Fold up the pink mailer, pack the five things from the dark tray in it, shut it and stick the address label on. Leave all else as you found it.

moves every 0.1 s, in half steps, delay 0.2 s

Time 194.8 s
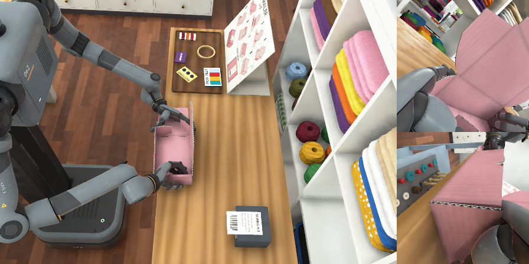C556 R498785386576565500500500600022t516527623i525566624m506566624r486566621e385732328 L489782435501510400400500499096t517534608i531373609m506373611r480376610e391741512

R505524497
R505518497 Lt500499500
R505506497 Lt500496503i500504503m500501501r500502501
R505500497t501505500i500496500m500495500r500496500
R506500499
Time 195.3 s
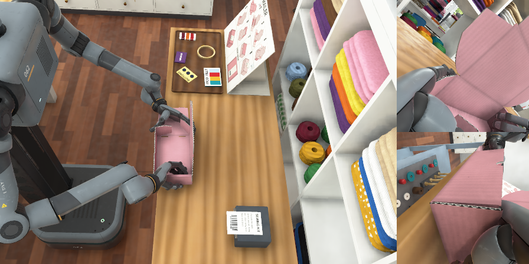C556 R498785386576565500500500600022t516527623i525566624m506566624r486566621e385732328 L489782435501510400400500499096t517535607i531374609m506373611r480376610e391741512

Ri500496500m500495500r500496500 Lt500497502i500503502
Rt500503500i500496500m500495500r500496500 Lt500498501
R504504498t500503500i500496500m500495500r500496500 Lt500499500i500502501
Rt500501500i500496500m500495500r500496500 Lr500501500
Rt500498500i500496500m500495500r500496500
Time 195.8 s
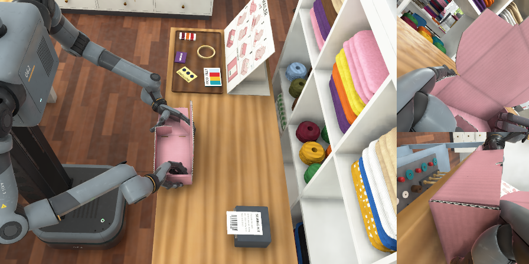C556 R498784385577563500500500600011t517532623i525561624m506559625r486560621e384732327 L489782435501510401400500499096t517535608i531374610m506374612r480377611e391741512

Ri500496500m500500499r500496500 Lt500500501i500501501
Ri500496500m500501499r500495500 Lm500499499r500499500
Ri500495500r500501500
Rt500506499i500498499m500497500r500498499 Lt500499500
Rt501513497i500494497m500495499r500497499 Lr500501501
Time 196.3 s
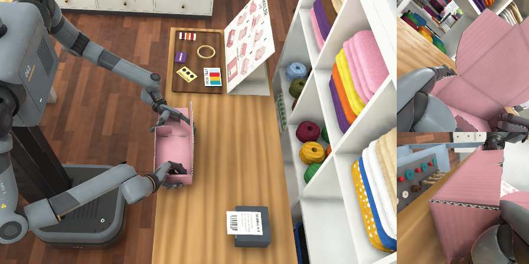C556 R498784386577563500500500600009t517531623i524556625m506557624r487556621e384732327 L489782435501510401400500499096t517535608i531374610m506374612r480376610e391741512

Rt502518494i499491496m500494498r500497499 Li500502501r500502501
Ri499491496r500497499 Lt500497502i500503502m500501501
Rt502517494i499490496m500494497 L500514510484502497500t500498502
Rt502516495r500496499 L500494523488502496500t500499501i500500499m500499499r500498498
L499476548500500497500t500502498i500497497m500496496r499494495
L501460575520496498500i501495496m500495496r499493493
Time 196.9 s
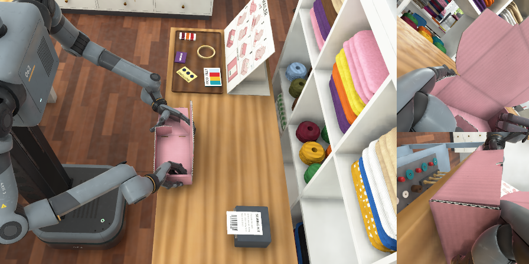C556 R498784385577563500500501600004t517534623i524555624m506556624r487556621e384732327 L489782436501510401400499499096t517535608i531374610m506374612r480376611e391741513

R500504503 L499464584537494499500e500420614
L498474573542496498500r500498498
L500484557542500498500
R497504500 L498492540538502500500
R493504499 L499498530533504501500
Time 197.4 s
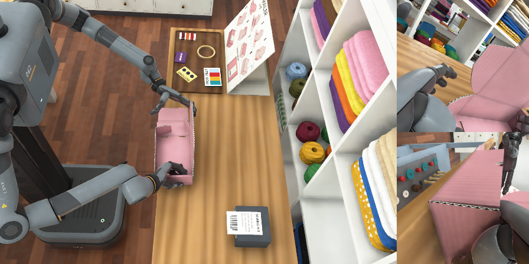C556 R498784385577563500500501600004t517533623i524554624m506555624r487555621e384732327 L488775454504534406400501497096t517536607i532370606m506369608r480370604e391724536

R490504500502502501500 L497504529528502500500e590376519
R488504498502504501500 L497506529528502500500e574396501
R484504500501504498500 L498502522523502500500e548432495
R480504499501504498500 Le521470496
R477504500500504500500
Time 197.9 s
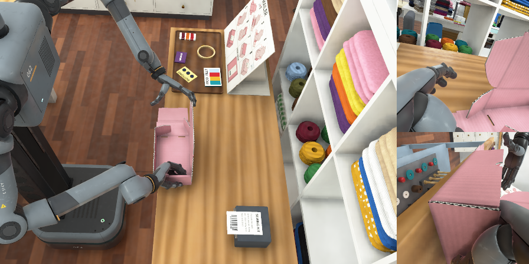C556 R497784385577564499501500600004t516533623i524554624m506555624r487555621e382732327 L488775462502559419400502499096t517536607i532370606m506369608r480369604e414689547

R479504501500504500500
R486504501
Rt503518494i499492497m500495498r500496498
hold
hold
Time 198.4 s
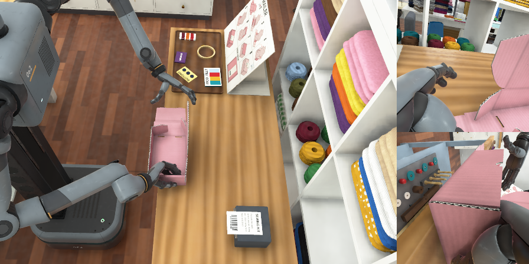C556 R492784385577563496504501600004t516533623i524554624m506555624r487555621e376734329 L488776465501565424400501500096t517536607i532370606m506369608r480369604e417685547

L500502500
hold
Lt500500501i500502502
Lt500495505i499508508m500505504r500502502
Lt500488510i498513511m500512510r501507507
Lt500481512i498519513m500515512r502516513
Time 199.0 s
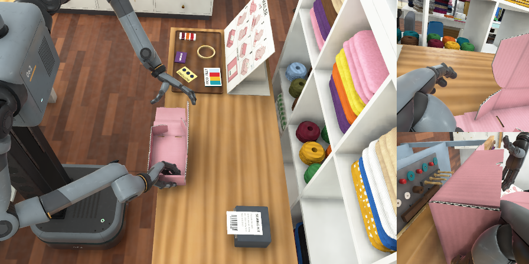C556 R492784385577563496504501600004t517533623i524554624m506555624r487555621e376734329 L488776465501565424400501500096t517536607i532370607m506369608r480369604e417685547

Lt500483509i498519510m500517511r502519514
Lt500488505i499511505m500512507
Li500504502m500508504r501509504
Lt500498501
Lm500502501r500502501
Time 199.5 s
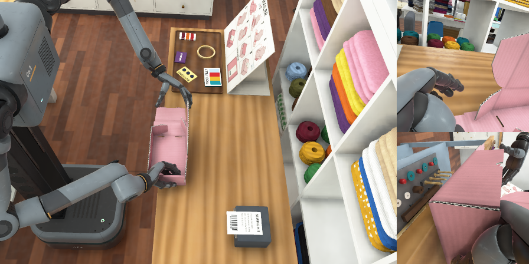C556 R492784385577563496504501600004t517533623i524554624m506555624r487555621e376734329 L488776465501565424400501500096t517515621i529394623m506389623r482389620e417685547

hold
Rt503516495i499493497r500497499
Rt501507498i500497499m500498499r500499499
Rt500499500i500501500m500501500r500501500
Ri500501500
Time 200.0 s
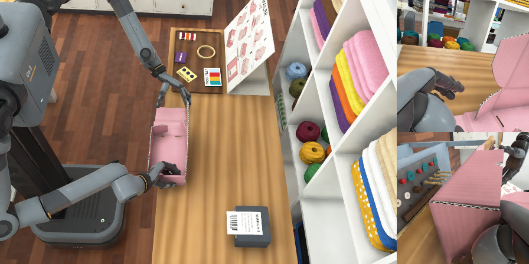C556 R492784385577563496504501600005t517533623i524554624m506555624r487555621e376734329 L488776465501565424400501500096t517513622i529393623m506393624r482393621e417685547

Rt500499500i500502500m500502500r500502500
Rt500498500i500502500m500502500r500502500
Rt500496500i500504500m500504500r500504500
Rt500492500i501511500m500510500r499509500
Rt501495500r499510500
Rt501498500m500507500
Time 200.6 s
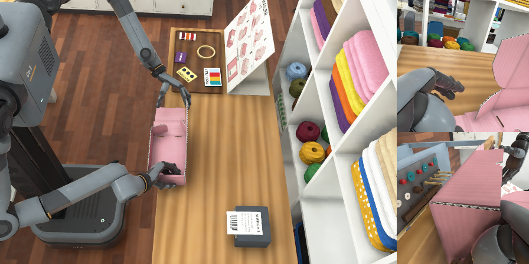C556 R492784385577564496504500600012t516530623i524558624m506558624r486559621e376734329 L488776465501565424400501500096t517513622i529393623m506393624r482393621e417685547

hold
hold
R500500500i500501500m500501500r500501500
R493482499t500494500i501507500m500506500r499506500
R486456499t500488500i501512500m500512500r499512500
